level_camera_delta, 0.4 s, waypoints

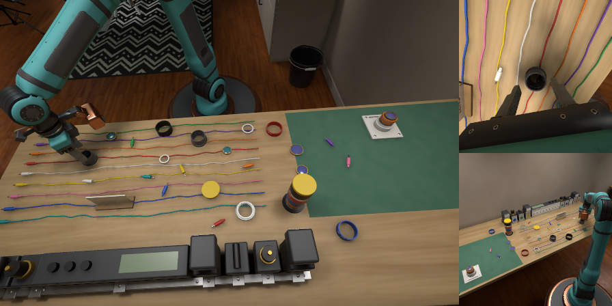R -544 612 395, 1 100 0, -56 0 83, 61. Base. Camera 1432, -4 85 52, 100 5 0

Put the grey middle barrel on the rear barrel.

R501529501500500500500 B500500500
